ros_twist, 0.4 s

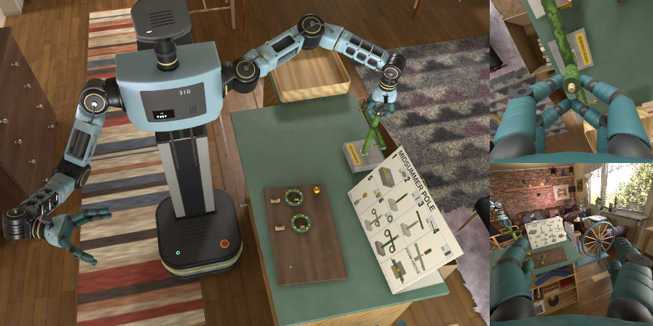R 515 -236 426, 33 94 -7, 93 -34 -11, 112, tips 19 -66 131, 19 66 131, -19 66 131, -19 -66 131. L 130 753 268, 0 0 -100, -37 -93 0, 15, tips 19 16 130, 19 -15 131, -19 -5 127, -19 5 127. Base. Camera 1091 53 1444, -58 11 -81, 21 98 -1

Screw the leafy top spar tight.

right_twist: {linear: {x: 0.000, y: 0.000, z: 0.000}, angular: {x: 0.00, y: 0.00, z: 0.00}}
right_gripper: {position: 0.112}
right_thumb: {thumb_x: 0.000, thumb_y: 0.000, thumb_z: 0.000}
right_index: {index_x: 0.000, index_y: 0.000, index_z: 0.000}
right_middle: {middle_x: 0.000, middle_y: 0.000, middle_z: 0.000}
right_ring: {ring_x: 0.000, ring_y: 0.000, ring_z: 0.000}
left_twist: {linear: {x: 0.000, y: 0.000, z: 0.000}, angular: {x: 0.00, y: 0.01, z: -0.02}}
left_gripper: {position: 0.002}
left_thumb: {thumb_x: 0.001, thumb_y: 0.050, thumb_z: 0.020}
left_index: {index_x: 0.000, index_y: -0.078, index_z: 0.040}
left_middle: {middle_x: 0.000, middle_y: -0.045, middle_z: 0.025}
left_ring: {ring_x: 0.000, ring_y: 0.046, ring_z: 0.025}
cmd_vel: {linear: {x: 0.000, y: 0.000}, angular: {z: 0.000}}
